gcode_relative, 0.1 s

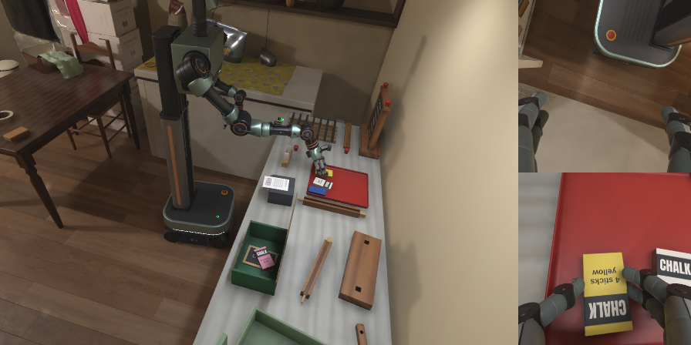R 730 -221 843, 55 -16 -82, -14 -99 10, 44, tips 0 -31 145, 12 27 146, -12 32 146. L 180 322 678, -9 -10 -99, -98 -18 11, 126, tips 0 75 145, 12 -74 147, -12 -74 147. Base. Camera 452 -1456 1831, -3 76 -65, 99 11 8

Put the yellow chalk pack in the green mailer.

T1 G91 G1 X0.0 Y0.0 Z4.6 A0.0 B0.0 C0.0 S26.9
T1 M100 (middle) 0.0 -1.0 0.0
